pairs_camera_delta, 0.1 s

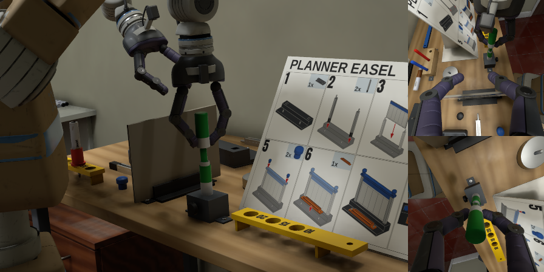R -2 4 1168, 7 97 23, 95 -14 27, 15, tips 0 -17 145, 0 15 145. L -57 -98 1283, 53 77 -36, -77 26 -59, 40, tips 0 28 146, 0 -28 146. Base. Camera 416, -7 -97 -23

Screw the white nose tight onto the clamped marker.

R: position x=+0 y=+9 z=+2 rotation rx=+0.0 ry=+0.0 rz=+0.0 grip=-15 thumb thumb_x=+0 thumb_y=+33 thumb_z=-19 index index_x=+0 index_y=-48 index_z=-39 | L: position x=+0 y=+0 z=+0 rotation rx=+0.1 ry=+0.0 rz=+0.1 grip=+1 thumb thumb_x=+0 thumb_y=+0 thumb_z=+0 | base forward=+0 left=+0 turn_left=+0.0
